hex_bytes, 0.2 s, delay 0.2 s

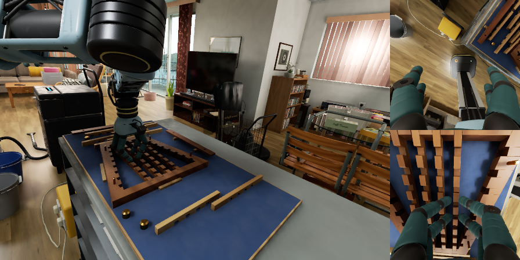R -182 309 554, 3 100 4, -71 5 -70, 11, tips 19 -14 130, 19 14 130, -19 14 130, -19 -14 130. L -646 64 742, 0 100 0, 97 0 -25, 112, tips 19 66 131, 19 -66 131, -19 -66 131, -19 66 131. Base. Camera 372, 3 35 94, 100 -8 0

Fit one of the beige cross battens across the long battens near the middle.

9488117F47ED7F1630DB9800800800800800800800800800800800800800800800800800800000800800800800800800800800800800800800800800800
